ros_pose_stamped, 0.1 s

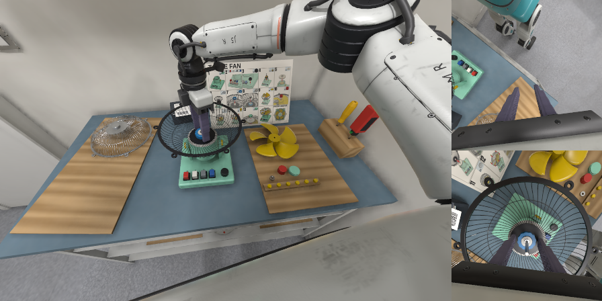R 543 -44 173, 0 0 -100, -97 -25 0, 60. L 300 319 313, 0 0 -100, -64 77 0, 40. Base. Head -15 50. Camera 144 -21 533, 62 -17 -76, -27 -96 0
right_pose: {position: {x: 0.5433, y: -0.0437, z: 0.1732}, orientation: {x: -0.791, y: 0.611, z: 0.002, w: 0.001}}
right_gripper: {position: 0.0600}
left_pose: {position: {x: 0.2998, y: 0.3194, z: 0.3127}, orientation: {x: -0.341, y: 0.940, z: -0.002, w: 0.001}}
left_gripper: {position: 0.0401}
base: {forward: 0.0000, left: 0.0000, turn_left: 0.000}
head: {pan: -0.270, tilt: 0.869}

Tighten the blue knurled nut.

right_pose: {position: {x: 0.5436, y: -0.0439, z: 0.1728}, orientation: {x: -0.911, y: 0.412, z: 0.002, w: 0.000}}
left_pose: {position: {x: 0.3000, y: 0.3194, z: 0.3127}, orientation: {x: -0.341, y: 0.940, z: -0.002, w: 0.001}}
base: {forward: 0.0001, left: 0.0000, turn_left: 0.000}
head: {pan: -0.268, tilt: 0.868}
